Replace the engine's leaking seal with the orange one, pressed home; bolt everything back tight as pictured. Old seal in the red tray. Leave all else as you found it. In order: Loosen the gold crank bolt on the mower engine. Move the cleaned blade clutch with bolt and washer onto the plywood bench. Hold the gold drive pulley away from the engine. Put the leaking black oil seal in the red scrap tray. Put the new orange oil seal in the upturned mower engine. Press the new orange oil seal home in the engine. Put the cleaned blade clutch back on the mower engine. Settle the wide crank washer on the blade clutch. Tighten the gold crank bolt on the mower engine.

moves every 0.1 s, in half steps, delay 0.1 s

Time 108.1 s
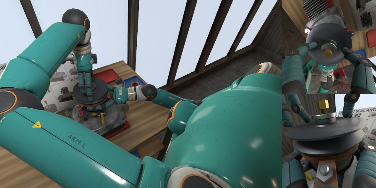C546 R460628363401511489490508599105t500439646i512560647m488562647e586652375 L458607364500600499489501599088t500546646i512456647m488427647e450560291

Lt500525499i500473498m500478484
Lt500523495i500474494m500489491
Lt500516495
Lt500511495
Lt500504497m500499499
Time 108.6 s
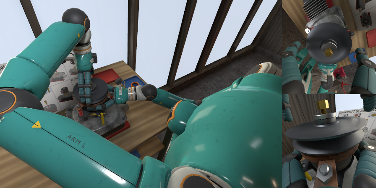C546 R460628363401511489490508599105t500439646i512560647m488562647e586652375 L458606364499600499489500599126t500582642i512419643m488398629e450560291

L502500500t500501499
hold
Lm500503502
L502500499m500505503
Lm500507504
Lm500507504
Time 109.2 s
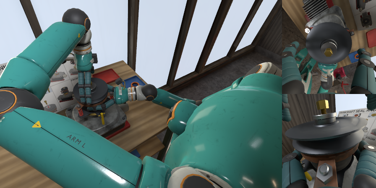C546 R460628363401511489490508599105t500439646i512560647m488562647e586652375 L459607364499600499489501599126t500584640i512417642m488402631e450560291

L500500500m500507504
Lm500507505
Lm500507505
L502500499m500507505
Lm500506504
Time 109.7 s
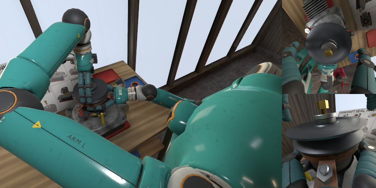C546 R460628363401511489490508599105t500439646i512560647m488562647e586652375 L458607364500600499489501599126t500584640i512417642m488412638e450560291

hold
hold
hold
L500500500
hold
hold
L502500499
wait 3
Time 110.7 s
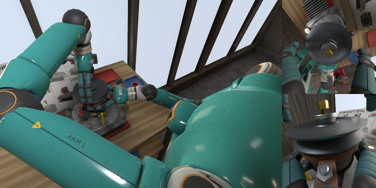C546 R460628363401511489490508599105t500439646i512560647m488562647e586652375 L458607364500600499489501599126t500584640i512417642m488417641e450560291

hold
hold
L502498499
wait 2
L502510500
L502520500
L500526498
L500524498
L500524498
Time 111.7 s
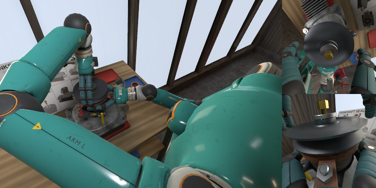C546 R460628363401511489490508599105t500439646i512560647m488562647e586652375 L459611364500600499489501599126t500584640i512417642m488417641e450562291

L500522500502502499500
hold
L502502499500500500500
hold
hold
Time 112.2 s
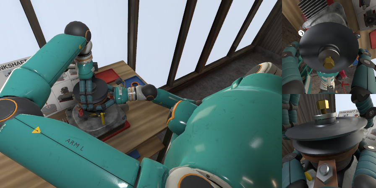C546 R460628363401511489490508599105t500439646i512560647m488562647e586652375 L458615364500600500490500599126t500584640i512417642m488417641e449565290

L500498500
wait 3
Lt500491505i500509505m500507505
Lt500488505i500513505m500511505
Lt500488504i500513504m500512504
Lt500499500i500507501m500512502
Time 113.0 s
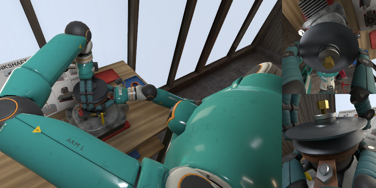C546 R460628363401511489490508599105t500439646i512560647m488562647e586652375 L458615364500600500490500599126t500578644i512424645m488422645e449565290

Lt500497501i500508503m500504502
Lt500476507i500522507m500516506
Lt500454507i500537506m500531507
Lt500449505i500542505m500538506
Lt500447504i500546502m500543504
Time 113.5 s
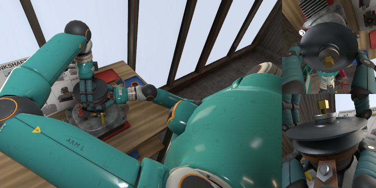C546 R460628363401511490490508599105t500439646i512560647m488562647e586652375 L458614364500600500490500599126t500572645i512430647m488429647e449564290

Lt500445504i500547501m500543504
hold
hold
R502488500 L502500499
R502484499 L502494499
R502480499 L502490500
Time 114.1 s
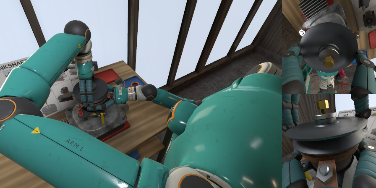C546 R460628363401511490490508599105t500439646i512560647m488562647e586652375 L458614364500600501489499599125t500572645i512431646m488430647e449564290

R502476499 L502484500
R502474499 L504482499
R502470500 L504480499
R502470500 L504478499
R502470499 L504480499
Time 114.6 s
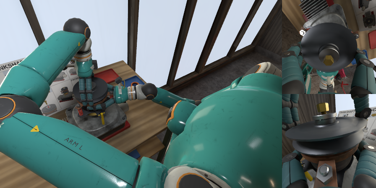C546 R460626363401512489490508599105t500439646i512560647m488561647e585652375 L458612364500600500489500599125t500572646i512431646m488430647e449564290

R502468499 L506486500
R502466499 L504486499
R502466499 L504484499
R502466499 L506486500
hold
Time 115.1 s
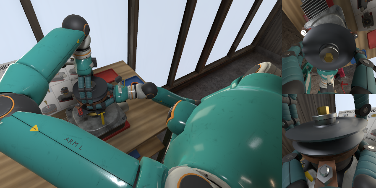C546 R460626363401512489490509599105t500439646i512560647m488561647e585652375 L458610364500600500489500599124t500572646i512432647m488431647e450562290

hold
hold
L506496501
R502472500497500503500
hold
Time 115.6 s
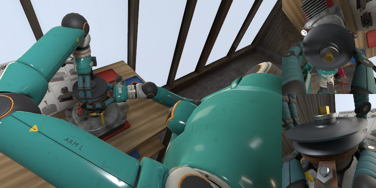C546 R460625363401512490491509599105t500439646i512560647m488561647e584652375 L458609364500600501489499599124t500572646i512432647m488431647e450562290

hold
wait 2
R502460499 L506486501
R502450499 L506474501
R502438499 L506464501
R502428499 L508460502
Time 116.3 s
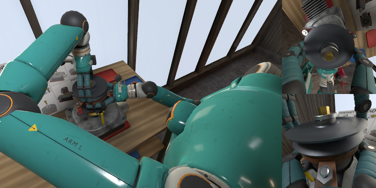C546 R460624363401513490491509599105t500439646i512560647m488561647e584652375 L457607364500600501489499599123t500572647i512432647m488431647e450561290

R502424499 L508462502
R502424499 L508462502
R502426499 L508464502
R502426499 L508466502i500546501m500541504
R502430499 L508468502
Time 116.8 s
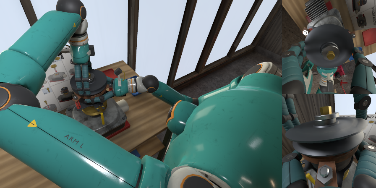C546 R460615363401513490491509599105t500439646i512560647m488561647e580650376 L457598364500600501489499599123t500571647i512433647m488431647e451557290

R504498499500500500500 L504498499500500500500t500447501m500543503
Lt500475489i500526492m500532493
Lt500482489i500513494m500531493
R504474501 L503504497t500476481i500523488m500531485
Lt500468478i500528489m500544481
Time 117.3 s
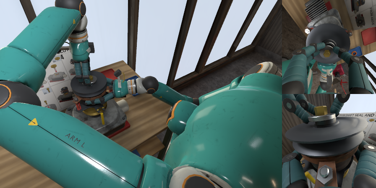C546 R460618363401514490492509599105t500439646i512560647m488561647e580650376 L458596364500600502489498599024t500517645i512484643m488468648e451556291

Lt500465477i500532487m500545481
Lt500482492i500507499m500523495
L505498497496500501500t500501501i500481507m500499501
R504470501500500502500 L505496497t500503501i500477506m500498500
L504496499t500505501i500481505m500497500
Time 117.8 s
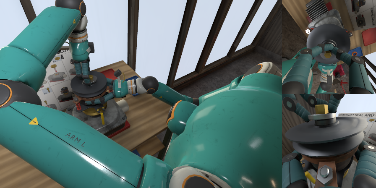C546 R460618363402514490491509599105t500439646i512560647m488561647e580650377 L457596364499600500489500599015t500515643i512497639m488469648e451555291

L504496499498500500500t500505501i500488502m500496500
L504494499t500515502i500486503m500492500
R504470501499500504500 Lt500524501i500478503m500485499
Lt500528501i500471504m500479499
Lt500528500i500469502m500475499
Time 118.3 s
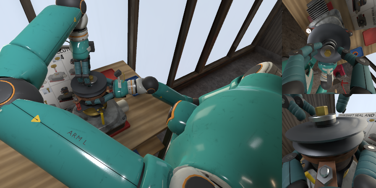C546 R460618363401514490491508599105t500439646i512560647m488561647e581650377 L458596364500600499489501599054t500535645i512470645m488458647e452555292

R504470501501500502500 Lt500524501i500469501m500473499
Lt500527500i500474500m500473495
L505498497t500527495i500472494m500474490
Lt500519495i500481495m500485493
Lt500511496m500494497
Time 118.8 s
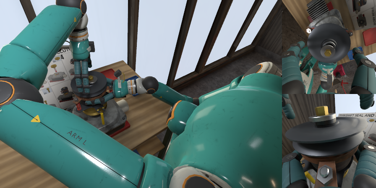C546 R460619363401514490491508599105t500439646i512560647m488561647e581650377 L458596364500600499489501599126t500576644i512426645m488418641e452555292

Lm500502501
Lt500501499m500503502
hold
L504498499
hold
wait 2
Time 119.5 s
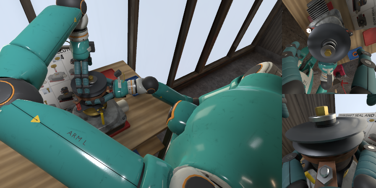C546 R460619363401514490491508599105t500439646i512560647m488561647e581650377 L458596364500600499489501599126t500583641i512418642m488418642e452555292

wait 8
L505500497
hold
L502498499
hold
hold
hold
hold
hold
hold
L507496498
hold
hold
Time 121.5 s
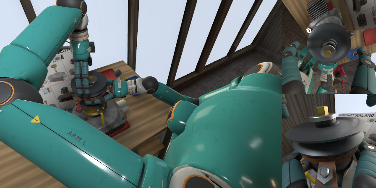C546 R460619363401514490491508599105t500439646i512560647m488561647e581650377 L458596363500600499489501599126t500583641i512418642m488418642e452555292

hold
L502508499
L504520499
L504524499502500500500
L504524499
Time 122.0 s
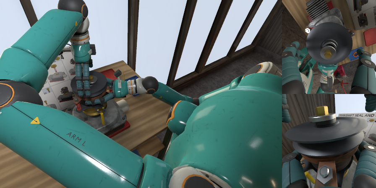C546 R460619363401514490491508599105t500439646i512560647m488561647e581650377 L458599364500600499489501599126t500583641i512418642m488418642e452556292

L504522499
L504520499
L504510499
hold
hold
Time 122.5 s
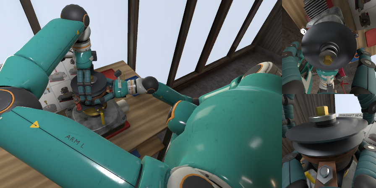C546 R460619363401514490491508599105t500439646i512560647m488561647e581650377 L458604364500600500489500599126t500583641i512418642m488418642e451559291

Lt500494504i500509504m500507504
Lt500490505i500513504m500511505
Lt500490504m500511504
Lt500491502i500509502m500510502
Lt500502499i500502501m500507501
Lt500498501i500509503m500508503
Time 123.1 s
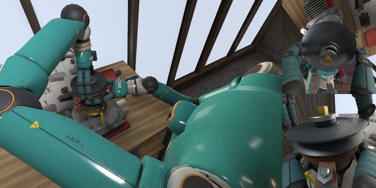C546 R460619363401514490491508599105t500439646i512560647m488561647e581650377 L458604364500600500489500599126t500574645i512429646m488429646e451559291

Lt500477507i500525505m500522506
Lt500455506i500540504m500537505
Lt500448504i500543502m500541503
Lt500444504i500545500m500544501
R504468499501500504500
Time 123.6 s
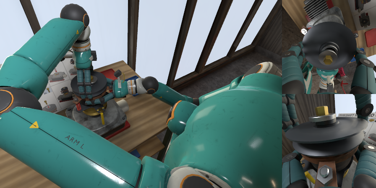C546 R460619363401514490492508599105t500439646i512560647m488561647e581650377 L458604363500600500489500599124t500573645i512433647m488432647e451559291

L504500499500502500500
Lt500445504
hold
R504464501 L504496501
R504458501 L504488501
R504450501 L504480501
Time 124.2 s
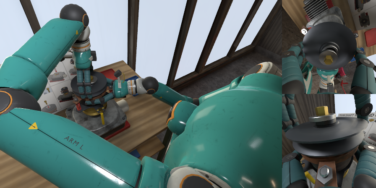C546 R460619363401514491492508599105t500439646i512560647m488561647e581650376 L458604363500600501489499599124t500574645i512434646m488433647e450559290

R504442499 L504472501
R504436499 L506466501
R504502499500500500500 L504504499500500500500
hold
L504516499
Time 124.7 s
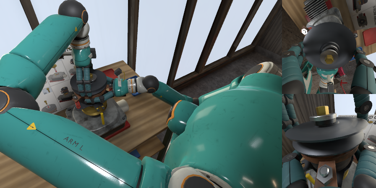C546 R460618363401514491492509599105t500439646i512560647m488561647e580650376 L458603363500600502489498599123t500575645i512435647m488434647e450558289

Li500541500m500540501
Lt500443503
L504498499500500500500
hold
R504482499 L504496501
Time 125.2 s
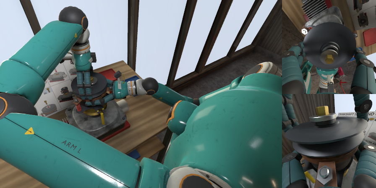C546 R460620363402515491492508599105t500439646i512560647m488561647e581650376 L458605363500600504489496599123t500575645i512436646m488435647e449560288

hold
Lt500445505i500539501m500538502
R504476499 Lt500475506i500519503m500518503
R504476499500500502500 Lt500501500i500500501m500500501
R504474499 Lt500501500i500499500m500499500
R505472497501500502500 Lt500502500i500498500m500498500
R505472497501500504500 Lt500503499i500498500m500498500
R505470497 Lt500507496i500489498m500490498
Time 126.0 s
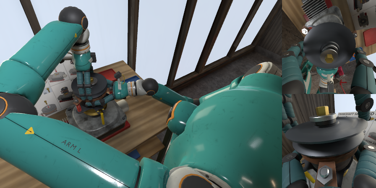C546 R460621363401514491492508599105t500439646i512560647m488561647e581651376 L458604363500600504489496599126t500577645i512432646m488431646e449560288

R507468498501498504500 Li500485496m500487496
R507466498 Lt500503498i500489496m500490496
R507464498502500507500 Li500497498m500496498
R507462498 Lt500499500m500500499
Lm500501500
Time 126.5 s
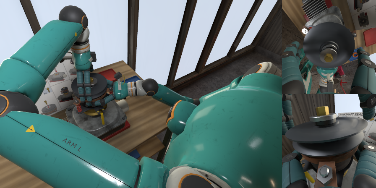C546 R460621363401513491492507599105t500439646i512560647m488561647e582651376 L458604363500600503489497599126t500583641i512418642m488418643e450560289

hold
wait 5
R505462495 L505494497498500501500
R505460495500498508500 L506490500494502500500
hold
R505460495 L504494499498500501500
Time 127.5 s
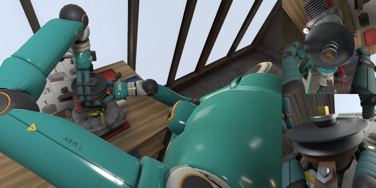C546 R460621363401513491492507599105t500439646i512560647m488561647e582651376 L458603363500600501490499599126t500582641i512419642m488419643e450559290

R503458495502500507500 L505496497498500501500
R504456493 L505496497
R504454493500498508500 L504496499
R504456493 L502494499498500501500
R505456495
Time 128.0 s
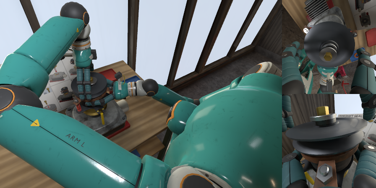C546 R460620363401512491492507599105t500439646i512560647m488561647e582651376 L458603363500600499490501599126t500582641i512419642m488419643e451559291

R505456495 L505496497
R506442493 L505494497
R506442493 L505492497
R506444493
R506452493 L503494497
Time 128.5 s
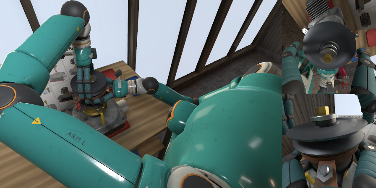C546 R460617363401512491492507599105t500439646i512560647m488561647e581650376 L458602364500600498490502599126t500582641i512419642m488419643e451558292

R506460493 L503496497
hold
R506460493
hold
hold
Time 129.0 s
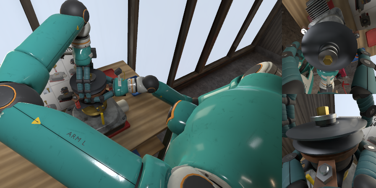C546 R460615363401512491492507599105t500439646i512560647m488561647e580650377 L458601363500600498490502599126t500582641i512419642m488419643e451558292

hold
L505496497
R505460495 L505494497502500500500
R505458495 L505492497
R506456493 L505490497502500499500
R506454493 L504488499
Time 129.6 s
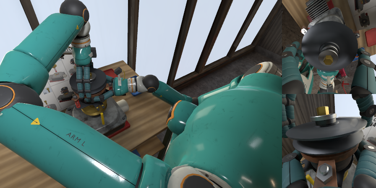C546 R460615363401512491492507599105t500439646i512560647m488561647e579650377 L459601363500600499490501599126t500582641i512419642m488419643e451558291

R506452493 L502486499502500500500
R506450493502500509500 L505484497
R506450493 L505484497502500500500
R506452493 L505484497
R506452493500498508500 L505484497
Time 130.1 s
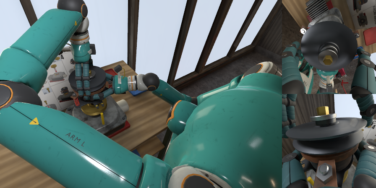C546 R460611363401511492492507599105t500439646i512560647m488561647e578649377 L458597363500600500490500599126t500582641i512419642m488419643e451556291

R506454493 L504486499
R508454494 L504488499
R508456494 L505490497
R506458493
L503494497
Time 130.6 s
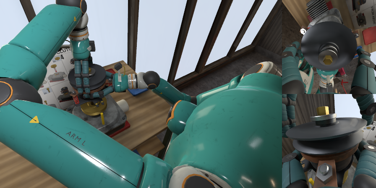C546 R460609363401511491492507599105t500439646i512560647m488561647e577648377 L459595364500600500490500599126t500582641i512419642m488419643e452555291

hold
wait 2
L504498499t500492504i500508504m500507504
L503498503t500488504i500511504m500511504
Li500511504m500511504
L504496499t500493502m500502501
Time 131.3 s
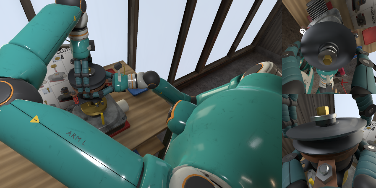C546 R460609363401511491492507599105t500439646i512560647m488561647e577648377 L458595364500600500490500599126t500576644i512424645m488424645e452555292

Lt500502499i500503501m500503501
Lt500491504i500517505m500518505
Lt500470506i500533506m500535506
Lt500452504i500545504m500546504
Lt500452504m500543504
L506496501t500446503i500546501m500546501
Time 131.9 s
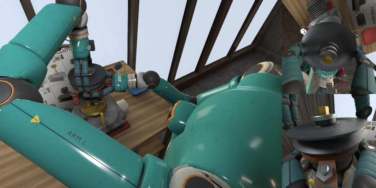C546 R460609363401511492492508599105t500439646i512560647m488561647e577648377 L458595364500600500490500599124t500572646i512431647m488431647e452555292

L506494501
L506494500t500447503i500545501
L506492500
hold
hold
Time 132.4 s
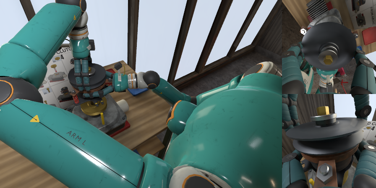C546 R460609363401510492492508599105t500439646i512560646m488561647e577648377 L458594364500600500490500599124t500572646i512432646m488432646e452555292

L504494501
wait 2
R506460493 L506490501
R506456493 L506484501
R506450491 L506478500
R506448491 L506474500e508476500
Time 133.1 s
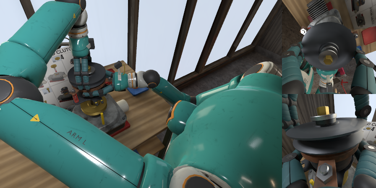C546 R460607363401510492492508599105t500439646i512560646m488561647e576648377 L458593364500600500490500599124t500572646i512432646m488432646e452554292

R506448491 L504474501e510472500
R506448491 L504474501e510474502
R506450491 L504476499
R507450489 L504474499
R507452489 L504476499
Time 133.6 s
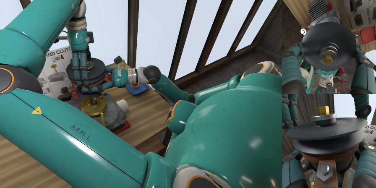C546 R459602364401510492492508599104t500439646i512560646m488562646e573646378 L458588364500600500490500599124t500573646i512432646m488432646e454549292

R509458490 L506482500
R508464492 L506488500
hold
hold
L504492499
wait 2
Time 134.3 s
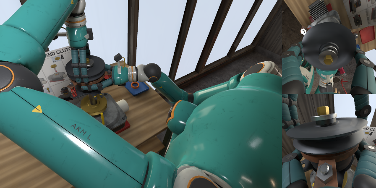C546 R459600364401510492492508599104t500439646i512560646m488562646e572645379 L458586364500600500490500599124t500573646i512432646m488432646e454548292

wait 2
R512470495 L511492505
R518470502 L516492510
R526470511 L524492520
R531470516 L529492526
R537470524 L535494532
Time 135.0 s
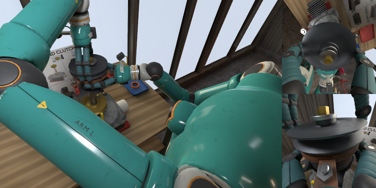C546 R462600367401510492493509599104t500440646i512560646m488562646e574645381 L461585367500600500490500599124t500573646i512432646m488432646e456548294

R540470529505500505500 L540494537
R543470533 L543492542
R547470534 L545492544500502500500
R547470536 L545492544
R547470534e543498525 L545494544
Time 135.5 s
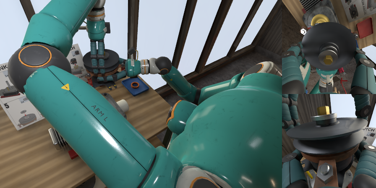C546 R472600377401510492493509599104t500440646i512560646m488562646e583645388 L471585378501600500491500600124t500573646i512432646m488432646e462547305

R548472532e546498524 L545496542
R548474531507500506500e551494527 L546498540501502502500
R549478529e555494528 L548502539
R551480527505500505500e558496525 L549504535500502500500
R552486521505500505500e564498518 L550510529500502500500
